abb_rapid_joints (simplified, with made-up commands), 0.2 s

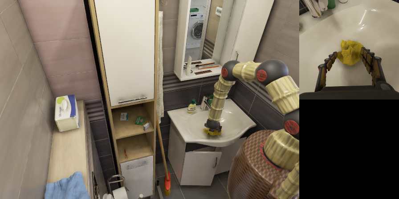R joints 24 61 43 76 -134 41 -1, 504 -352 49, 22 -62 -75, -94 -35 1, 85. Torso joints 379. Camera 52 775 1173, 57 -55 -60, -70 -72 0
MoveAbsJ [23.7,60.8,43.3,75.8,-133.8,41.3,-0.7], v10, fine, tool0;
g_MoveTo 85.0;
Set_torso [379.0];

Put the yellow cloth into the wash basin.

MoveAbsJ [22.2,55.9,44.4,80.1,-132.5,41.7,-0.2], v200, fine, tool0;
